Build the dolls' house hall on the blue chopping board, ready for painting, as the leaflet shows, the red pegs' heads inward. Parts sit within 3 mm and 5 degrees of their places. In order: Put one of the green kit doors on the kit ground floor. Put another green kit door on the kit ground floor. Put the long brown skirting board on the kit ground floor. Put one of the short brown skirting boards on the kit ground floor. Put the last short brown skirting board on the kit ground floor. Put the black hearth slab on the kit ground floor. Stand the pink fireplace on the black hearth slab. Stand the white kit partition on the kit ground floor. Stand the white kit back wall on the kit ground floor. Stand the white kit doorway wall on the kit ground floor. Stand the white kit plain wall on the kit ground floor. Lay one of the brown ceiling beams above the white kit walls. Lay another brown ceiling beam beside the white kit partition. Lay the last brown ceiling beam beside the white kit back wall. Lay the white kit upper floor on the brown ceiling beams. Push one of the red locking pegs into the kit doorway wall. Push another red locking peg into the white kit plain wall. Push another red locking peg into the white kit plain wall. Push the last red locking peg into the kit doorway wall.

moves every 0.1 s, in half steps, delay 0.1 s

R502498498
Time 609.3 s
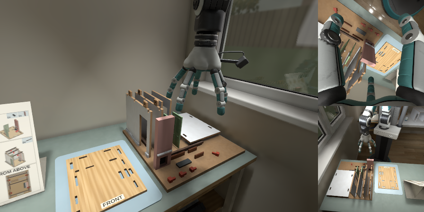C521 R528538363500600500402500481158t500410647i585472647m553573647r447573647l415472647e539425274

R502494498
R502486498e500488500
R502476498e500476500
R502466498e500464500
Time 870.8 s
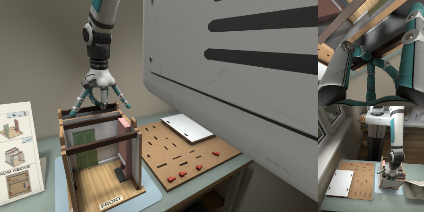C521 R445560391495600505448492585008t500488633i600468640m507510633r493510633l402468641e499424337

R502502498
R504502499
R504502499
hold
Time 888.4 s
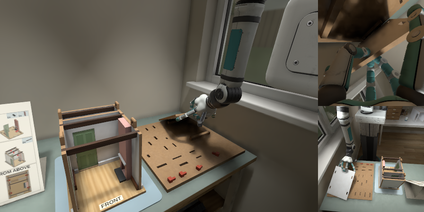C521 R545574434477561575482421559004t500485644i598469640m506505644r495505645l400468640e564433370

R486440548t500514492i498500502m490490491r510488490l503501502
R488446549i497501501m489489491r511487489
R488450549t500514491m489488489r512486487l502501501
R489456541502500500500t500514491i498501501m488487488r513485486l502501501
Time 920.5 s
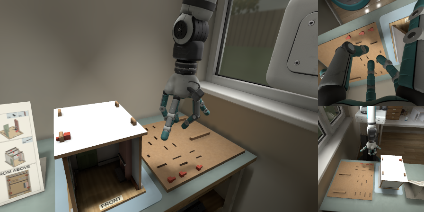C521 R519556360498600501424498565026t500479646i607465634m513517647r488517647l389464631e542397332

R599574551501472496500
R580598542501476496500
R556618530500484498500
R535628518500490500500
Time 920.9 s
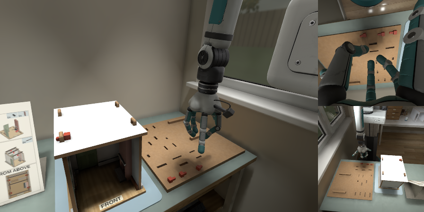C521 R539578371500600500412500548026t500479646i607465634m513517647r487517647l389464631e548415355

R519624509502494500500
R508610503
R500582498
R501556496
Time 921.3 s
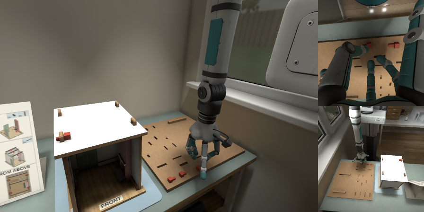C521 R542601372500600500411500546026t500479646i607465634m513517647r487517647l389464631e545437365

R502528498
R502508498
hold
hold
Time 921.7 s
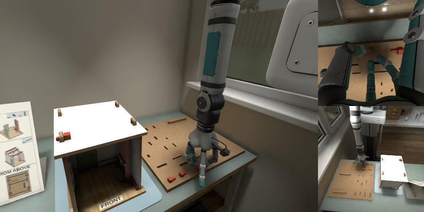C521 R542605372500600500411500546026t500479646i607465634m513517647r487517647l389464631e545441366

R502510500
R502520500
R502524498
R502522498
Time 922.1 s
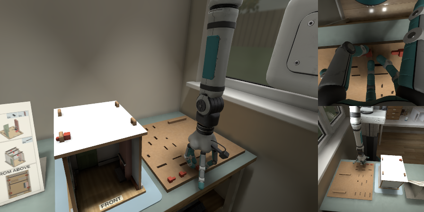C521 R542608372500600500411500546026t500479646i607465634m513517647r487517647l389464631e545443366

R502512498
R502502498
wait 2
Rt500503500i506498495m498497500r502497500l498499498
Rt500505500m497496500r503496500
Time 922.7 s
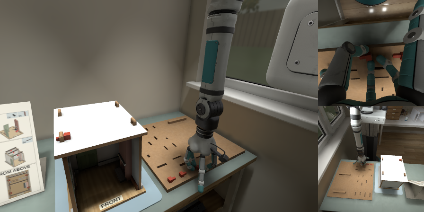C521 R542611372500600500411500546026t500479646i607465634m513517647r487517647l389464631e545446367

Rm497496500r503496500
Rt500505500m497496500r503495500
Rt500503499m498498499r502497499
Rt500510495i499500500m494492495r506492495l501500500
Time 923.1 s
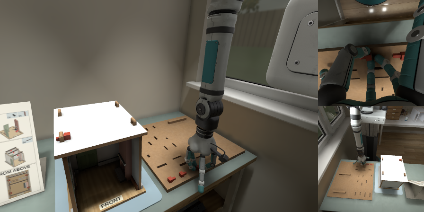C521 R542611372500600500411499546016t500484647i611464631m510513647r490513647l389464631e545446367

Rt500516490i496501503m491488491r509487490l504501503
Ri494502505l506502505
Ri495502504m494494496r508486491l505502504
Rt500508495i497501503m497499499r506489494l503501503
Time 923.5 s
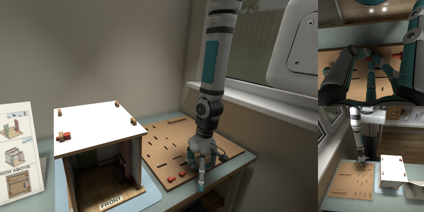C521 R542611372500600500411500546008t500487645i603466637m506506643r492513646l397466638e545446367

Rt500509495i498501501
Rl501500500
Rt500508495i498501501r506488493l502501501
R502490500t500508496i495502503m496499499l504502502
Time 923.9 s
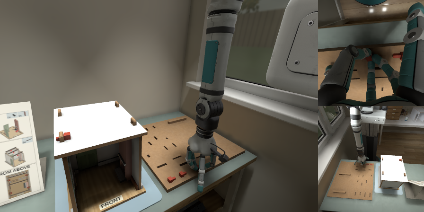C521 R542611372500600500411500546009t500487645i600468640m506507644r492513647l400467640e545446367

R502476500i494502504r505488493l505502503
R502456498i495502503l506502503
R502434498t500507496m497500499r505489494l505502503
R500410498m498501499r506490494l504501502
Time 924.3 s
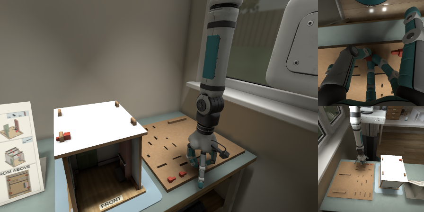C521 R542606372500600500411499546009t500487646i594469643m505507644r491512647l405469643e545441366

R498388498i498500501l504501502
R490376496m497500498r506489493
R477372490t500509495m496498498r507488492
R460378483498502500500t500510494r507487491
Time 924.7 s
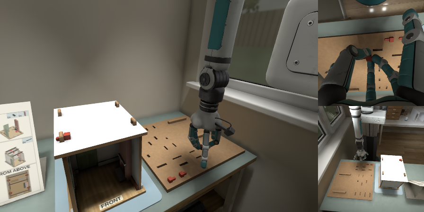C521 R541583372500600501411499546009t500487645i592470644m505508644r491512647l410471645e548419357

R441392478t500511494m495497498
R418412472500502500500
R399434464r508486492
R387452460500502500500
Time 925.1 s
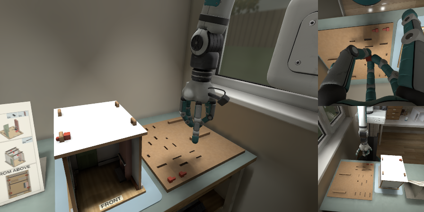C521 R525558366500600501412499547009t500487645i592470644m504507644r490512646l411471645e545398336

R381464459500504500500
R379470461502504502500t499509495m497499498r507488492
R377476463502506502500t499508495m497500498r507489493
R384484468502508502500t499508496m498500499
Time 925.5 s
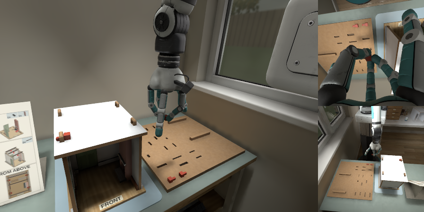C521 R498550357500600502413499550009t500487645i592470644m505507644r490512647l411471645e535398325

R395494476504510503500t499507496r507488492
R413502485504510503500t499508496r508487492
R437508489502508500500t499508495
R465514494
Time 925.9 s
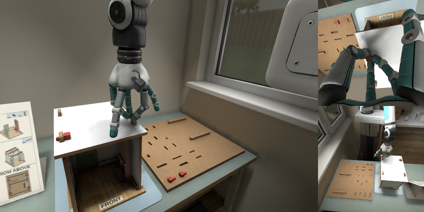C521 R478550353500600505417498555009t500487646i592470644m505508644r491512647l411471645e528402321

R486520498502502502500
R500518498
R502506500500500502500t499509495m497499498r508487491
Rt499509495
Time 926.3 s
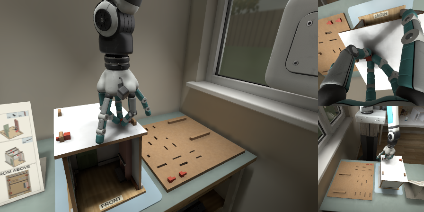C521 R473554352500600505418497557009t500487645i592470644m505508644r491512647l411471645e523406321

R504498499t499509495r509486491
Rt499510494m497498498r509486490
R504500499t499511494m496498498r509485490
R504502499t499511494
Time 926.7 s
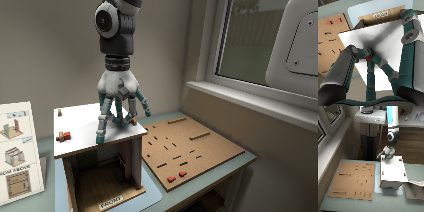C521 R473554352500600505418497557009t500487645i592470644m505508643r491512647l411471645e523406322

R506504501t499511494
R508504503t499511494
R510502504t499510494m497499499
R512500502t499510494
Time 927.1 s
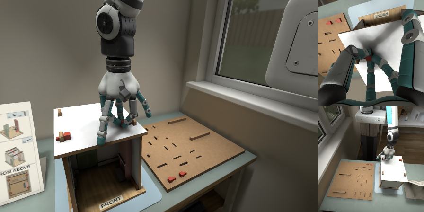C521 R473555352500600505418497557009t500487645i592470644m505508643r491512647l411471645e523407322

R511498504t499510494
R511498504t499509495r509486491
R511498504t499509495
R511498504t499509495m498500499r509486490
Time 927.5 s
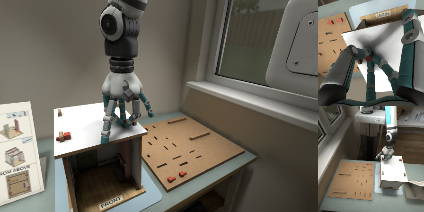C521 R476555353500600505418497557009t500487645i592470644m505508644r491512647l411471645e524406323

R513498506t499509495
R513498506t499509495
R510498504t499509495r509485490
Rt499509494r509485489
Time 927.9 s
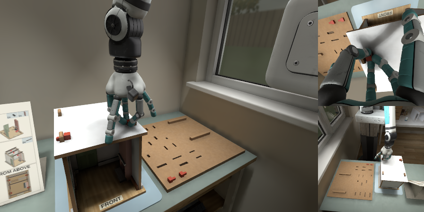C521 R478555355500600505418497557009t500487645i592470644m505508644r491512646l411471645e525406324

Rt499509494
Rt499510494
Rt498511494m496498499r509484489
Rt499506497m498499499r505491495
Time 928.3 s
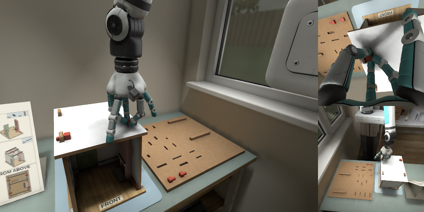C521 R478555355500600505418497557009t500487645i592470644m505508644r492512646l411471645e525406324

R504496499t500500499m500500499r500500501
Rt500499500m501501500r500501500
R502496498m501501500
R502494498t500499500m501501500r500500499
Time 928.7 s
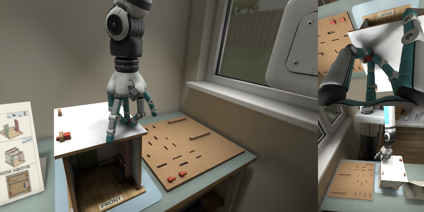C521 R478555355500600505418497557012t500485646i592470644m506508644r491514647l411471645e525406324

Rm501502500r499500499
Rt500497499m502503500r498502499
Rr498503499
Rt500498500r499502500
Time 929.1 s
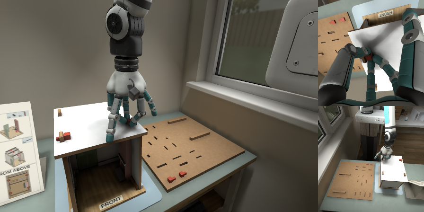C521 R478554355500600505418497557016t500483645i592470644m507510644r489514646l411471645e525405324

Rt500499501i508498495m502503501l491497495
Rt500499501i512496492m503504502l487496492
Rt500498501i516495489m503504502l482494488
Ri512496491m502503502r499500501l486495490
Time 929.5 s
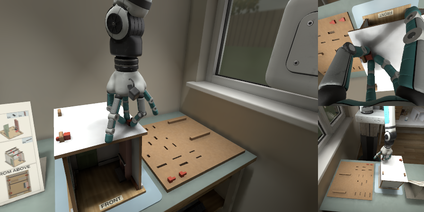C521 R478554355500600505418497557021t500481646i600467639m510514645r489516646l401468640e525405324

R502498500498498500500i509497493l490497492
R500498500492492499500i505498495m501501501l495498495
R498498500490492500500i503499497l497499497
Ri501500499
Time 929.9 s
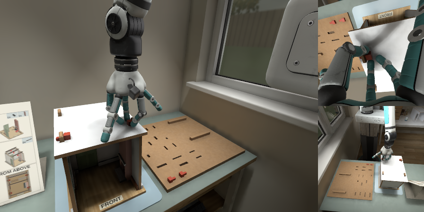C521 R477554355500600501416499554024t500480646i611464631m512516646r488516647l389464631e525406325

Ri504499496
Ri504499496
hold
Rt500503500i503499497m498497500r503497499
Rt500504500m497496500r504495499
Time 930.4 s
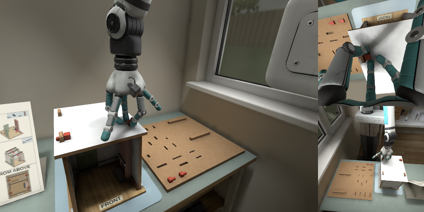C521 R477554355500600500416500554025t500480646i610464632m512516647r488516647l388463629e525406325

Rt500504500m497496500
Rt500502499i502499498m498498499r501499499
Rt500509495i500500499m495493495r505494496l503501503
Rt500515491i497501503m492489492r508489492l506502505
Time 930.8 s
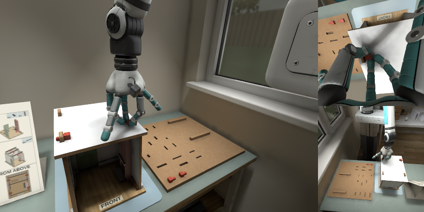C521 R477554355500600500416500554016t500483646i611464631m509512647r491513646l388463629e525406325

Rt500516491i494502505m492488492r509487491l506502505
Rt500515491i494502505r509485490l506502505
Rt500512493i494502504m496497497r508486491l506502505
Rt500508496i495502504m498501500r506489494l506502504
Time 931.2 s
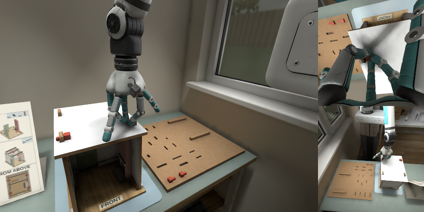C521 R477554355500600500416500554007t500487644i604466637m505505642r492512646l395466635e525406325

R502500498t500507496i496502503l506502504
Ri496502503m498501500l506502504
Rt500507496i498500501l507502504
Ri499500500m497501500r505490494l507502504
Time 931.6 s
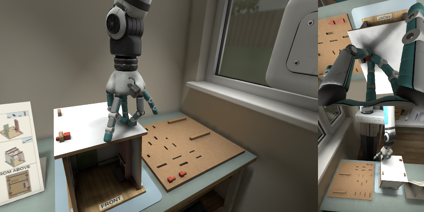C521 R477555355500600500416500554008t500487645i599468641m505506642r491513646l402468640e525407325

Rt500506497i499500500m497502500l506502503
Ri497501502l505502503
Rt500505497i495502503
R504500501500502500500m498500499r504491495
